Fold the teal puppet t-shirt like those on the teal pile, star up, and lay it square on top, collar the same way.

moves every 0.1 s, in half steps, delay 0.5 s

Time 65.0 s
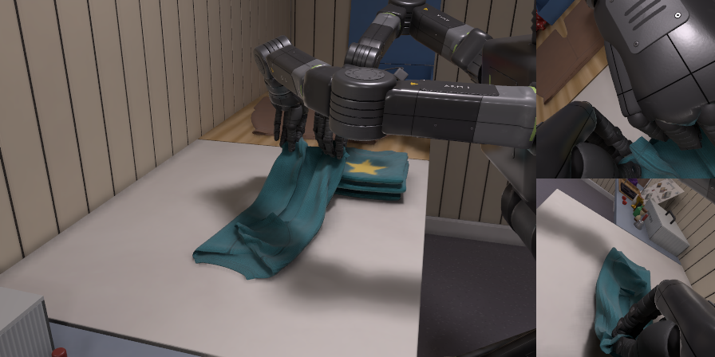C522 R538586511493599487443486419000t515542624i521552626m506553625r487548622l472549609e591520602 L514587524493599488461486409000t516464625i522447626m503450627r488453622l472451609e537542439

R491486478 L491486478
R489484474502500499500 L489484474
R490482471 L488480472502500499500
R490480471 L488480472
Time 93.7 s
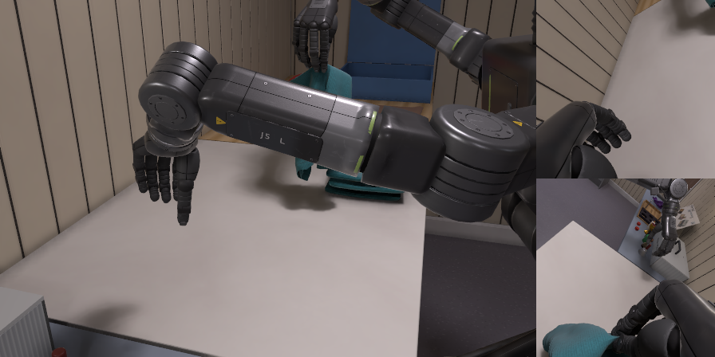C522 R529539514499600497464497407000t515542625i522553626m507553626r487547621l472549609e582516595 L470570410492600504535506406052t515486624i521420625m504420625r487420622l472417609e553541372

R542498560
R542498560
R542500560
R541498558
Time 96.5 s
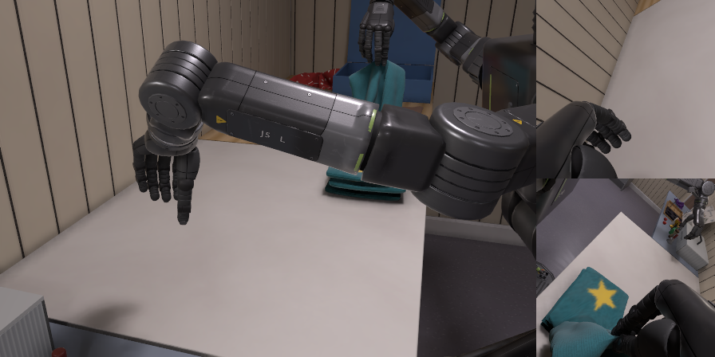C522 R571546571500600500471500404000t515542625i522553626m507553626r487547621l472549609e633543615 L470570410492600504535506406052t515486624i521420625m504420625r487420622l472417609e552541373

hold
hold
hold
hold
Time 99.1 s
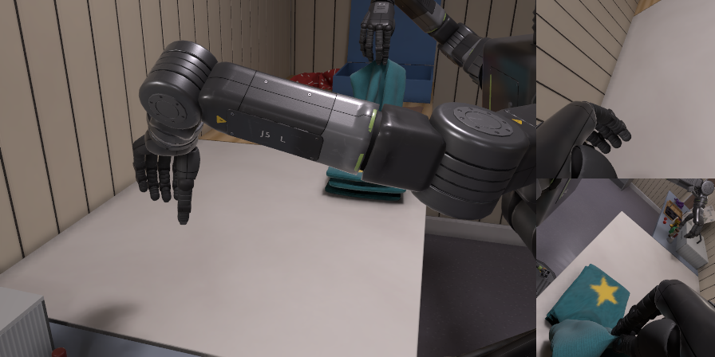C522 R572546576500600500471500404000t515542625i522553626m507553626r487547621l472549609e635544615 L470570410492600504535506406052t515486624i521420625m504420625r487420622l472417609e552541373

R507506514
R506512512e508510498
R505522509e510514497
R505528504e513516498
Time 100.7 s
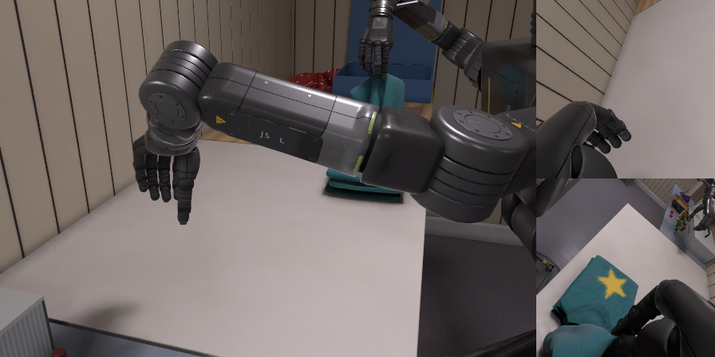C522 R572556575501600503471503404000t515542625i522553626m507553626r487547621l472549609e638547615 L470570410492600504535506406052t515486624i521420625m504420625r487420622l472417609e552541372

R491508460512500496500e464478500
R490512458510500497500e462482497
R488510459510500497500e462480497
R491510460510500497500e462478495 L502496499
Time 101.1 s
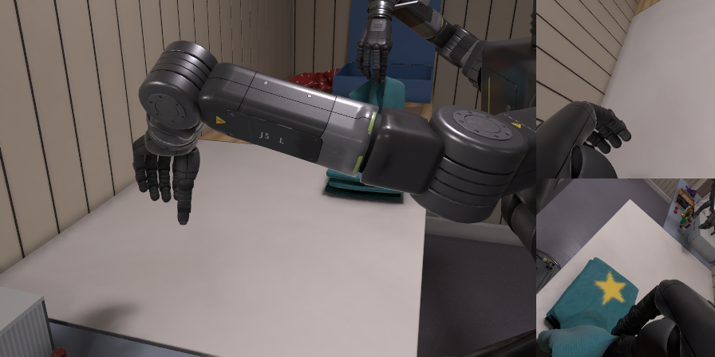C522 R569556567502600507471507405000t515542625i522553626m507553626r487547621l472549609e633545615 L470570410492600504535506406052t515486624i521420625m504420625r487420622l472417609e552541372

R492512462512500496500e461476493
R492514462513500498500
R491514464513500498500
R493516463512500496500
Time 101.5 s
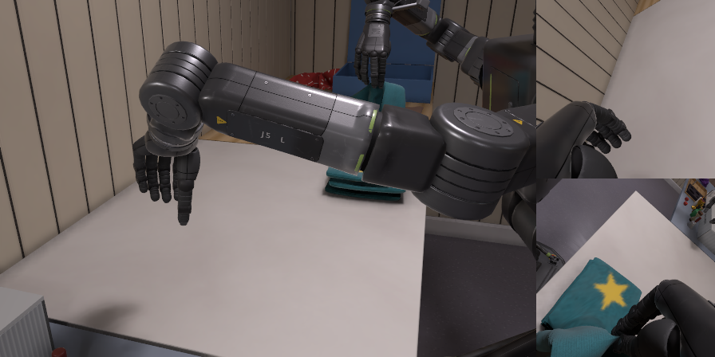C522 R567558559505599514471515406000t515542625i522553626m507553626r487547621l472549609e626540615 L470570410492600504535506406052t515486624i521420625m504420625r487420622l472417609e552541373

R491516464512500496500t507547471
R491516464512500496500
R492518466512500496500
R493518468510500497500
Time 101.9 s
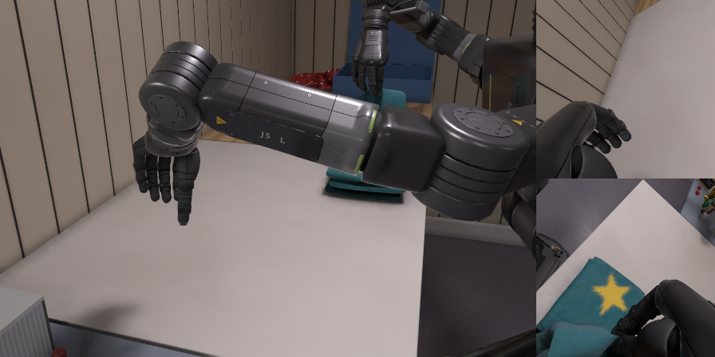C522 R565561551507597523471524407000t515542625i522553626m507553626r487547621l472549609e618535614 L470570410492600504535506406052t515486624i521420625m504420625r487420622l472417609e552541372

R493520468511500499500
R494520470513500498500
R494520471512500496500e454480476
R495520473512500496500e458476474
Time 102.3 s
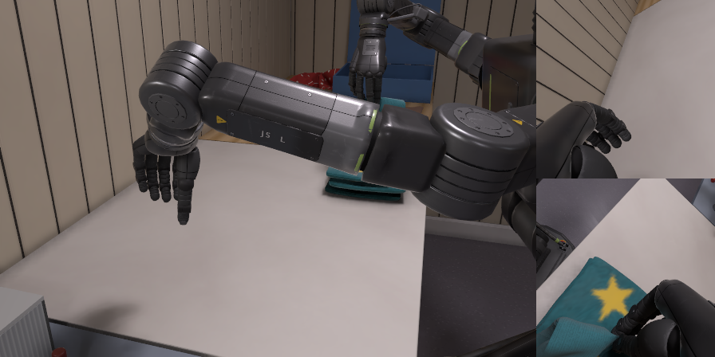C522 R562565545510595531472532410000t515542625i522553627m507553626r487547621l472549609e608531612 L470570410492600504535506406052t515486624i521420625m504420625r487420622l472417609e552541372

R494520474510500497500e459484476
R494520474510500497500e458486474
R494520476510500497500e456490471
R495518478511500499500
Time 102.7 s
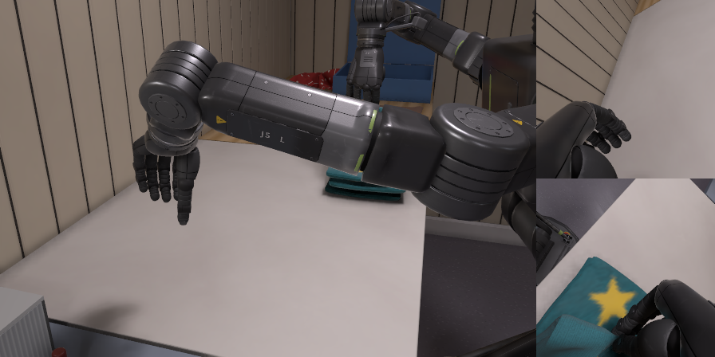C522 R561569538512591539473541413000t515542625i522553627m507553626r487547621l472549609e599528608 L470570410492600504535506406052t515486624i521420625m504420625r487420622l472417609e553541372

R495518478508500498500
R496518479508500498500
R497518481508500498500
R497516481508500498500
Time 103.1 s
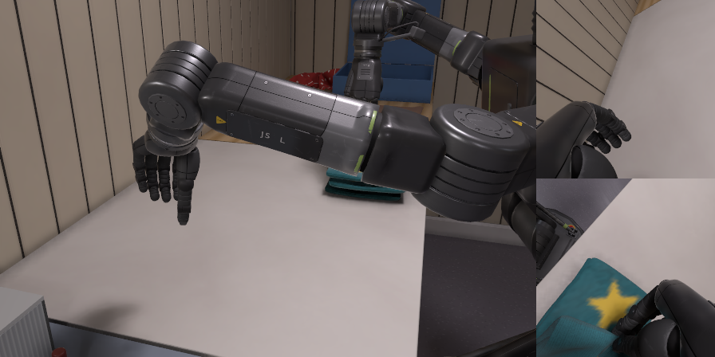C522 R559574533514588545474548416000t515542625i522553627m507553626r487547621l472549609e590524603 L470570410492600504535506406052t515486624i521420625m504420625r487420622l472417609e553541372

R495516482508500498500
R496514484508500498500
R497514486506500499500
R498512487505500497500
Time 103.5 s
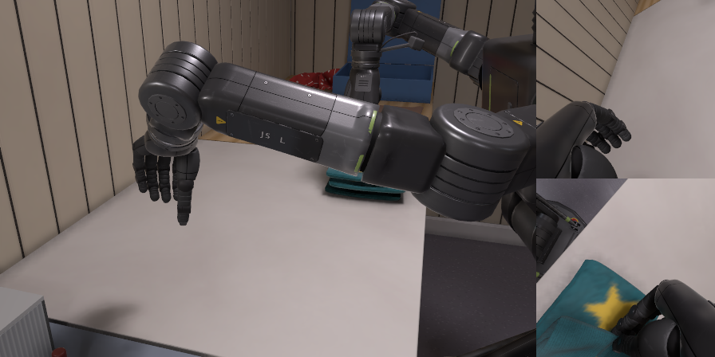C522 R558578529516584551475553419000t515542625i522553627m507553626r487547621l472549609e582522598 L470570410492600504535506406052t515486624i521420625m504420625r487420622l472417609e553541372

R498512487505500497500
R499512489
R501508493503500501500
hold
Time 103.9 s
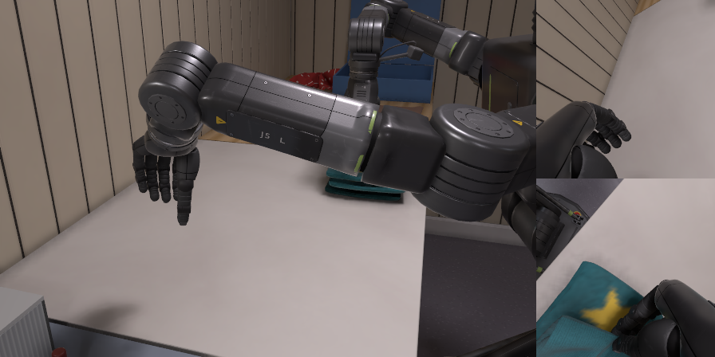C522 R557581526517581556476558423000t515542625i522553627m507553626r487547621l472549609e576522592 L470570410492600504535506406052t515486624i521420625m504420625r487420622l472417609e553541372

hold
hold
hold
hold
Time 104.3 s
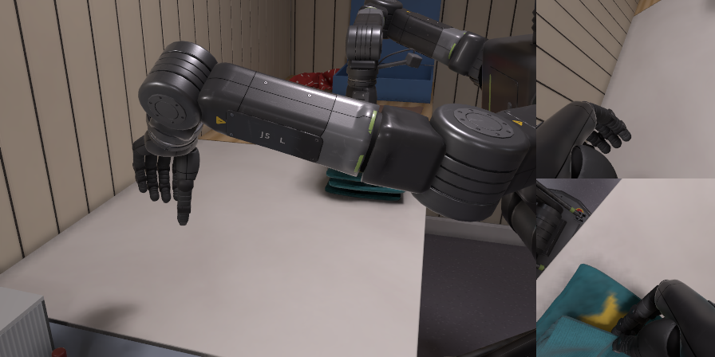C522 R556584523518579558477561424000t515542625i522553627m507553626r487547621l472549609e571522588 L470570410492600504535506406052t515486624i521420625m504420625r487420622l472417609e553540372

R502498504
hold
R502498504
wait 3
R501502497502500499500
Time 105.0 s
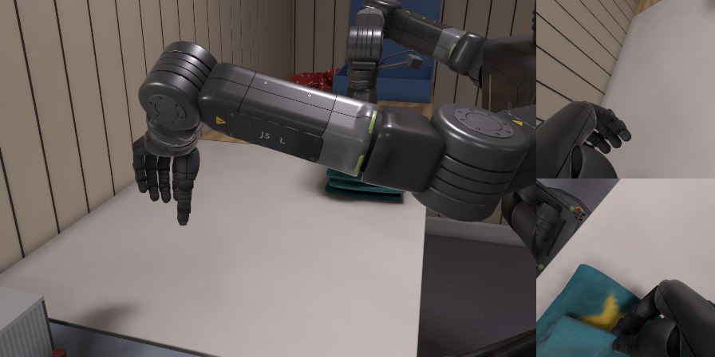C522 R556584523518579559476561425000t515542625i522553627m507553626r487547621l472549609e571522588 L470570410492600504535507406052t515486624i521420625m504420625r487420622l472417609e553540372

R498508492504500498500
R498512487505500497500
R497512486
R498512483504500500500e479498472
R497514481506500499500e477492469
R497514481508500498500e474498466
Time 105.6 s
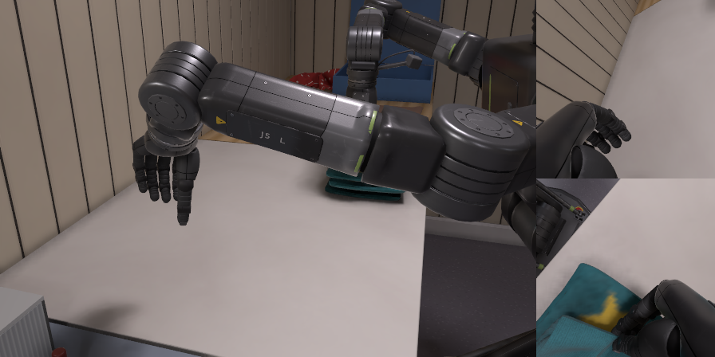C522 R556584523518579559476562425000t515542625i522553627m507553626r487547621l472549609e571522588 L470570410492600504535506406052t515486624i521420625m504420625r487420622l472417609e553540372

R494514480506500499500e475502468
R495516478506498499500
R494514479506500499500
R496512479505500497500
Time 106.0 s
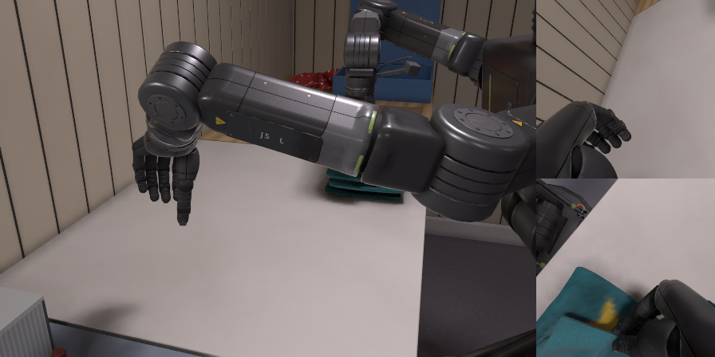C522 R555587520519576561477564427000t515542625i522553627m507553626r487547621l472549609e567522583 L470570410492600504535506406052t515486624i521420625m504420625r487420622l472417609e553541372

R496510479504500498500
R496508479504500498500
R495508482
R497506486
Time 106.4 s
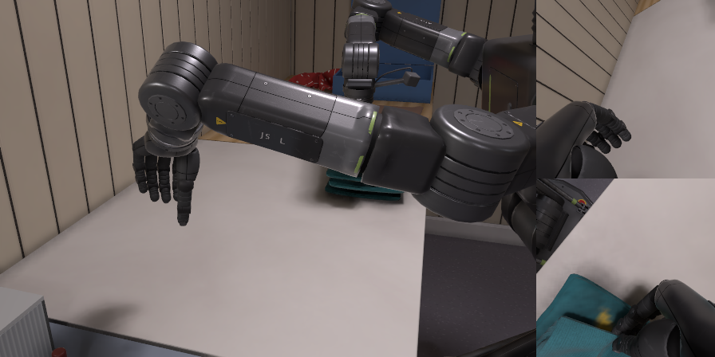C522 R554590516520573565478568430000t515542625i522553627m507553626r487547621l472549609e562522576 L470570410492600504535506406052t515486624i521420625m504420625r487420622l472417609e553541372

R496504488501500502500
hold
hold
R503498501
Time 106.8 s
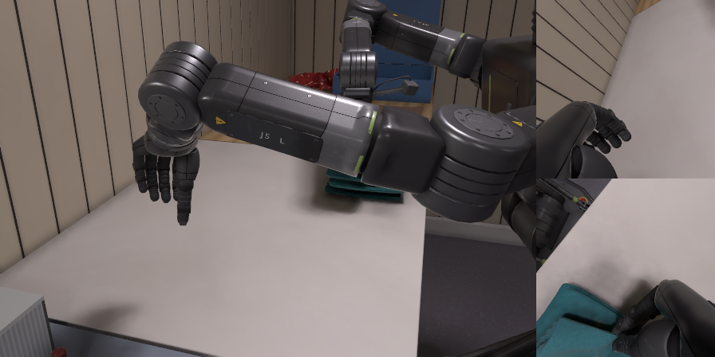C522 R552593512521570568479571433000t515542625i522553627m507553626r487547621l472549609e558523570 L470570410492600504535507406052t515486624i521420625m504420625r487420622l472417609e553541372

hold
hold
R501500497
R497502495
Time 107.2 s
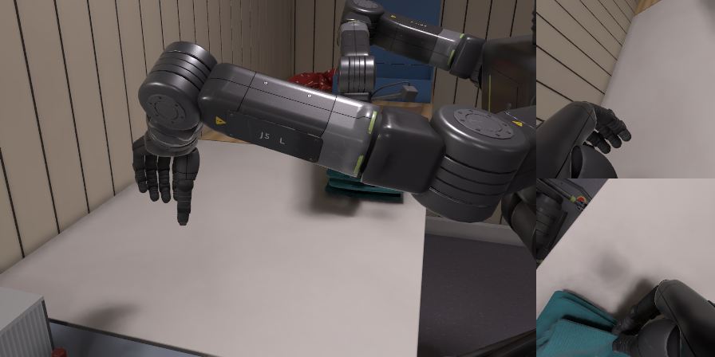C522 R551594509521570569479572434000t515542625i522553627m507553626r487547621l472549609e556523567 L470570410492600504535507406052t515486624i521420625m504420625r487420622l472417609e553541372

R496502493
R496502493
hold
hold
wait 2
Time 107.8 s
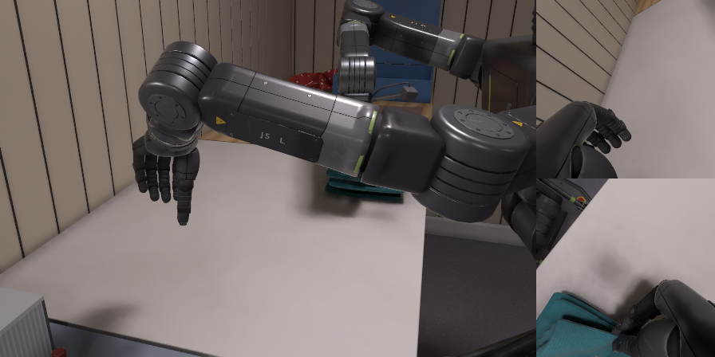C522 R551594508521570569479572433000t515542625i522553627m507553626r487547621l472549609e556524566 L470570410492600504535507406052t515486624i521420625m504420625r487420622l472417609e553541372

hold
Rt506545473i496473486m498485492r500501500l500501500
Rt503526487i498489495m497496496r499510502l498508501
Rt501493498i499510499m498513499r498525502l498522502
Rt501474500i499520500m500524500r499525500l501529500
Rt501469499i498523498m501523499r501516499
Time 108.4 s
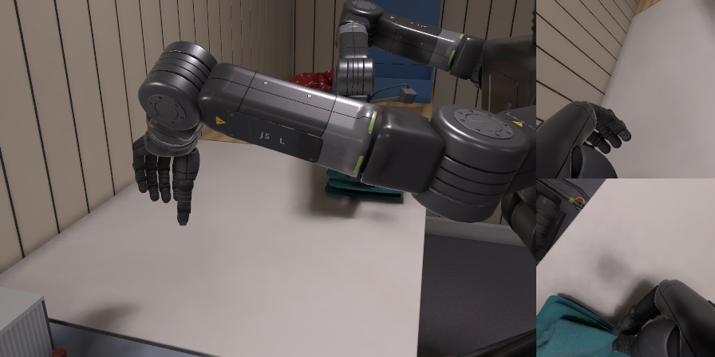C522 R550595507521570569479572433000t515542625i522553627m507553626r487547621l472549609e555524565 L470570410492600504535507406052t515486624i521420625m504420625r487420622l472417609e553541372

Rt500476500i499517499m501514500r502510498
Rt500491500i500506499
Rt500499500
Rt500502500m500499500r500502500
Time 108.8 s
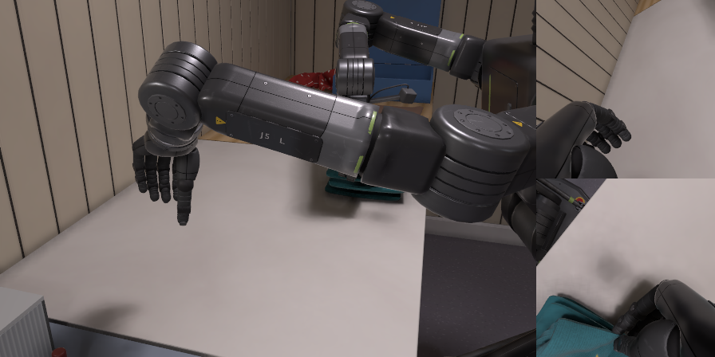C522 R550595507521570569479572434000t514543624i522557627m503556625r486557623l470558611e555524565 L470570410492600504535507406052t515486624i521420625m504420625r487420622l472417609e553541372

Rm500499500
hold
R502498499
R500496496
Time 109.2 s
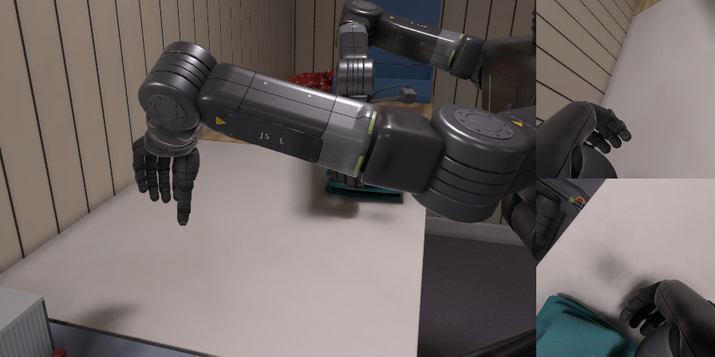C522 R550595507521570569479572434050t515514624i521579625m504578625r487577621l472580609e555524565 L470570410492600504535507406052t515486624i521420625m504420625r487420622l472417609e553541372

R497492486
R495490478
R494486471
R491482469
R486476469492500502500e496490479
R485472470486500503500e501488493
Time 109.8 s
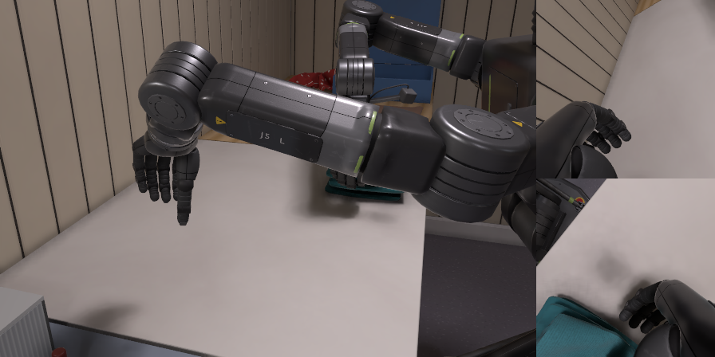C522 R550594507521570569479572434047t515516624i521578625m504578625r487578621l472580609e555524565 L470570410492600504535507406052t515486624i521420625m504420625r487420622l472417609e553541372

R482466473482500505500
R478464475481500507500
R474460475479500508500
R475462477479500506500
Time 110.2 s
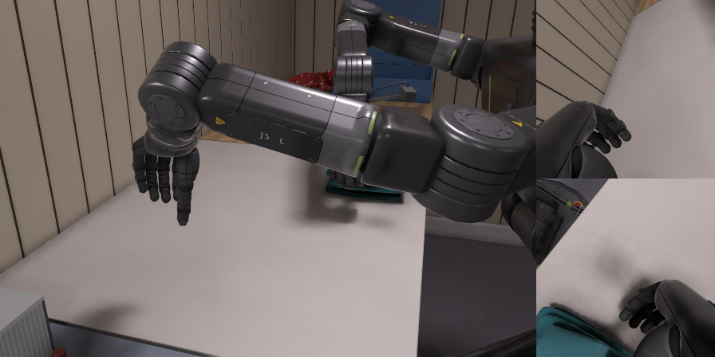C522 R548592501521570569479572434047t515516624i521578625m504578625r487578621l472580609e553523559 L470570410492600504535507406052t515486624i521420625m504420625r487420622l472417609e553541372

R472464481480500506500
R471470483482500505500
R470472486483500506500
R472476489485500505500
